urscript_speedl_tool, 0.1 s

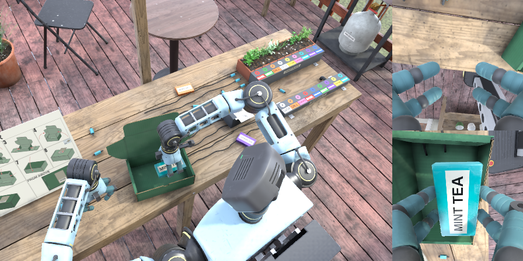R -27 1040 550, 1 100 0, 41 0 -91, 49, tips 19 -32 131, 19 33 131, -19 33 131, -19 -32 131. L -270 1022 397, -1 100 -1, 77 1 64, 39, tips 18 27 112, 19 -28 112, -19 -28 112, -19 27 112. Base. Camera 1171, 6 82 57, 100 -7 0

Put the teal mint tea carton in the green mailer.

speedl(in_tool([-0.202, -0.043, 0.033, 0.02, -0.02, 0.17]), a=5) # right
rq_move(176) # right
set_thumb([0.000, 0.000, 0.000]) # right
set_index([0.000, 0.000, 0.000]) # right
set_middle([0.000, 0.000, 0.000]) # right
set_ring([0.000, 0.000, 0.000]) # right
speedl(in_tool([0.000, 0.000, 0.000, 0.00, 0.00, 0.00]), a=5) # left
rq_move(166) # left
set_thumb([0.000, 0.000, 0.000]) # left
set_index([0.000, 0.000, 0.000]) # left
set_middle([0.000, 0.000, 0.000]) # left
set_ring([0.000, 0.000, 0.000]) # left
set_base([0.000, 0.000, 0.00])
